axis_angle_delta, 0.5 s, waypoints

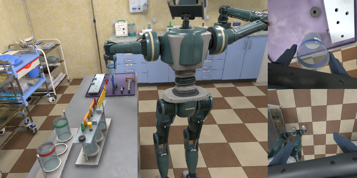R 281 -386 340, 0 0 -100, 0 -100 0, 110. L 561 458 100, 0 0 -100, 64 77 0, 82. Base. Camera -1120 472 731, 88 -11 -46, -15 -99 -5

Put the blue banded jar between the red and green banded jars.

left position: 0.0 0.0 0.7; gripper: 6.8
base: 0.0 0.0 0.0
